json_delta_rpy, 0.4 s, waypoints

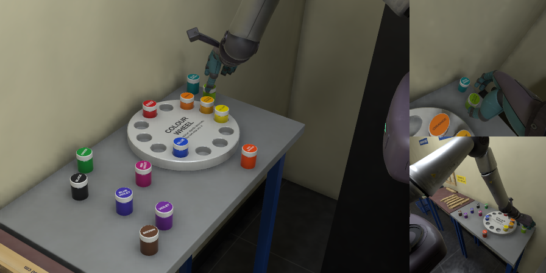R 602 -284 928, 31 -6 -95, 28 -95 15, 50, tips 15 14 124, 24 79 125, 6 80 125, -10 40 66, -21 39 60. Camera 165 907 1612, 29 -78 -56, -92 -38 5

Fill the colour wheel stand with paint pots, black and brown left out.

{"arm": {"position": {"x": -0.6, "y": -5.3, "z": -29.3}, "rotation": {"roll": -0.5, "pitch": 0.0, "yaw": 0.0}, "grip": 0.26, "thumb": {"thumb_x": 0.0, "thumb_y": 13.0, "thumb_z": 0.0}, "index": {"index_x": 0.0, "index_y": -13.1, "index_z": 0.0}, "middle": {"middle_x": 0.0, "middle_y": -13.2, "middle_z": 0.0}, "ring": {"ring_x": 0.0, "ring_y": 0.1, "ring_z": 0.0}, "little": {"little_x": 0.3, "little_y": -0.1, "little_z": 0.0}}}
